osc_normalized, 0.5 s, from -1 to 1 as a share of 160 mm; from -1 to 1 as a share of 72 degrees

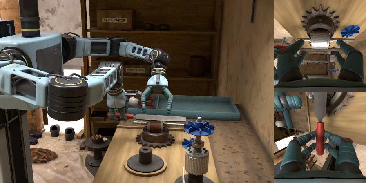R 355 62 923, 2 48 -88, 6 -88 -48, 15, tips 19 -16 130, 19 16 130, -19 17 130, -19 -17 130. L 484 124 937, 3 -61 -79, 100 6 -1, 81, tips 19 48 131, 19 -49 131, -19 -48 132, -19 48 131. Camera 605 -1007 1346, -17 94 -29, 98 17 0

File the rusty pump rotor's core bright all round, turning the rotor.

[-0.507, -0.030, 0.066, -0.103, -0.070, -0.037, 1.00, 0.000, 0.000, 0.000, 0.000, 0.000, 0.000, 0.000, 0.000, 0.000, 0.000, 0.000, 0.000, 0.000, -0.031, 0.025, 0.103, 0.008, 0.000, -0.45, 0.000, 0.000, 0.000, 0.000, 0.000, 0.000, 0.000, 0.000, 0.000, 0.000, 0.000, 0.000]
